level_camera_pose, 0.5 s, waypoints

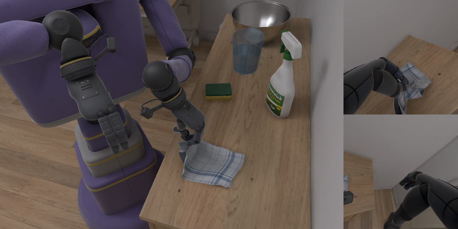R -159 399 378, 0 100 0, 44 0 -90, 83, tips 17 -11 104, 26 92 107, 7 92 107. L -6 576 485, -11 99 4, -92 -11 39, 0, tips 17 -35 105, 26 -41 107, 7 -42 107. Camera 1492, -7 70 71, 100 9 0
R460600344500600500544500410083t500500500i500500500m500500500 L498644371489599504408489539000t500500500i500500500m500500500

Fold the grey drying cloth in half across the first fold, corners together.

L504645369484599506409483537000t504472485i500520487m500512493
